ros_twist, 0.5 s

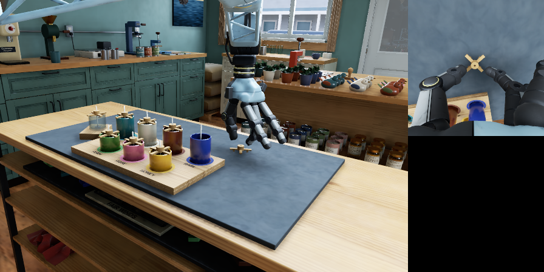R 789 -222 65, -1 -4 -100, -26 -97 4, 41, tips 0 -33 176, 30 125 157, 0 31 178, -30 122 160. Camera -6 -642 365, 77 54 -32, 58 -81 3

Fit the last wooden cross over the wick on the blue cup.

twist: {linear: {x: 0.005, y: 0.001, z: -0.017}, angular: {x: 0.00, y: 0.00, z: 0.00}}
gripper: {position: 0.030}
thumb: {thumb_x: 0.000, thumb_y: 0.015, thumb_z: 0.000}
index: {index_x: 0.000, index_y: 0.000, index_z: 0.000}
middle: {middle_x: 0.000, middle_y: -0.013, middle_z: 0.000}
ring: {ring_x: 0.000, ring_y: 0.000, ring_z: 0.000}
